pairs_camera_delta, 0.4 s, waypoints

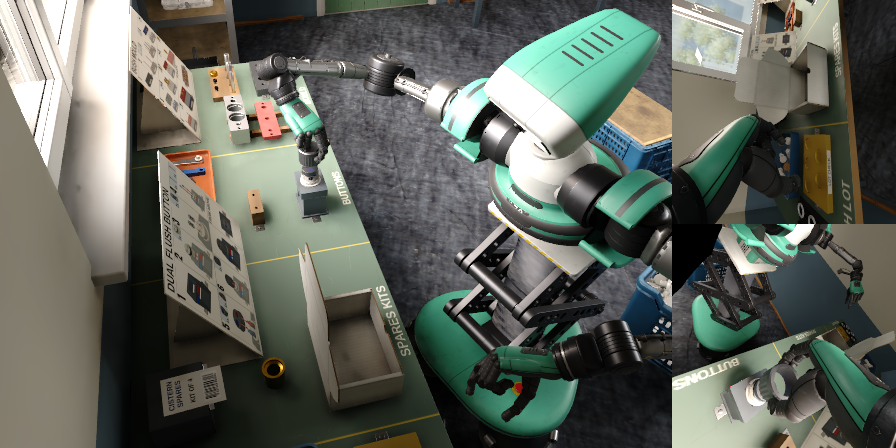R -64 -184 1417, -1 72 70, 74 48 -48, 50, tips 15 13 124, 24 78 126, 6 78 125, -10 42 56, -22 41 51. L 255 293 942, -44 85 28, 79 52 -34, 34, tips 15 -13 125, 15 -81 126, 6 -43 74, -10 -40 66, -21 -39 60. Base. Camera 1047, 0 -71 -70

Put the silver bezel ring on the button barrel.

R: position x=+1 y=+8 z=+10 rotation rx=+0.3 ry=-0.1 rz=-0.4 grip=-15 thumb thumb_x=+1 thumb_y=+21 thumb_z=-3 index index_x=-1 index_y=-10 index_z=-1 middle middle_x=-1 middle_y=-11 middle_z=-2 ring ring_x=+0 ring_y=+0 ring_z=+0 little little_x=+0 little_y=+0 little_z=+0 | L: position x=+0 y=+1 z=+1 rotation rx=+0.0 ry=+0.0 rz=+0.0 grip=+1 thumb thumb_x=+0 thumb_y=+0 thumb_z=+0 index index_x=+0 index_y=-1 index_z=+0 middle middle_x=+0 middle_y=+0 middle_z=+0 ring ring_x=+0 ring_y=+0 ring_z=-1 little little_x=+0 little_y=+0 little_z=+0 | base forward=+0 left=+0 turn_left=+0.0
